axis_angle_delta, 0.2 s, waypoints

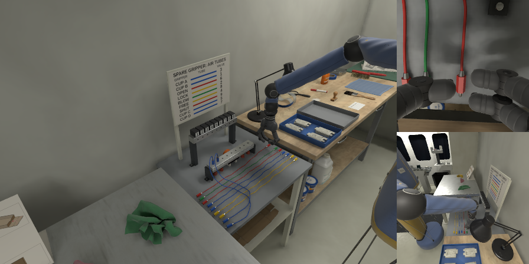R 792 -441 40, 0 -1 -100, 100 -9 0, 14, tips 0 -19 158, 15 18 160, -15 18 160. Base. Camera 175 685 941, 63 -55 -54, -69 -72 -7

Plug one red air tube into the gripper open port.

position: 0.0 -0.1 -1.7; gripper: 1.5; thumb: 0.0 0.0 0.0; index: 0.0 0.0 0.0; middle: 0.0 0.0 0.0
